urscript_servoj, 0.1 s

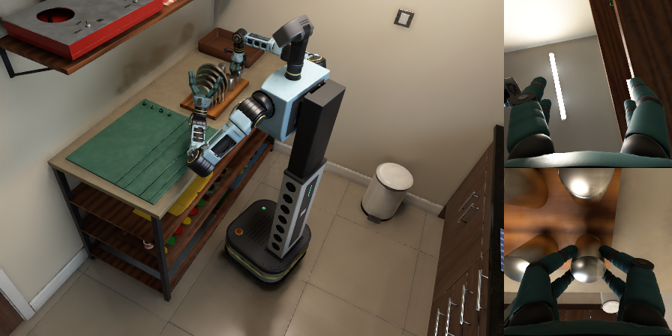R joints 71 37 -69 54 -108 89 -89, 600 -328 933, 0 0 -100, 23 -97 0, 28, tips 19 -22 131, 19 23 130, -19 22 131, -19 -22 131. L joints 16 51 -48 112 37 69 -71, 412 134 1190, 23 -45 86, 90 43 -2, 112, tips 19 66 131, 19 -66 131, -19 -66 131, -19 66 131. Torso joints 747. Base. Camera -595 1184 2128, 38 -58 -72, -77 -63 10
servoj([1.2436, 0.6376, -1.1988, 0.9360, -1.8812, 1.5488, -1.5544]) # right
rq_move(191) # right
set_thumb([0.019, -0.022, 0.131]) # right
set_index([0.019, 0.023, 0.130]) # right
set_middle([-0.019, 0.022, 0.131]) # right
set_ring([-0.019, -0.022, 0.131]) # right
servoj([0.2744, 0.8962, -0.8456, 1.9532, 0.6405, 1.1961, -1.2460]) # left
rq_move(0) # left
set_thumb([0.019, 0.066, 0.131]) # left
set_index([0.019, -0.066, 0.131]) # left
set_middle([-0.019, -0.066, 0.131]) # left
set_ring([-0.019, 0.066, 0.131]) # left
set_torso([0.747])
set_base([0.000, 0.000, 0.0000])

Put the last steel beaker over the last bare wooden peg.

servoj([1.2420, 0.6342, -1.1997, 0.9292, -1.8820, 1.5446, -1.5572]) # right
rq_move(224) # right
set_thumb([0.018, -0.012, 0.128]) # right
set_index([0.018, 0.007, 0.125]) # right
set_middle([-0.020, 0.006, 0.125]) # right
set_ring([-0.019, -0.007, 0.126]) # right
set_base([0.000, 0.000, 0.0002])
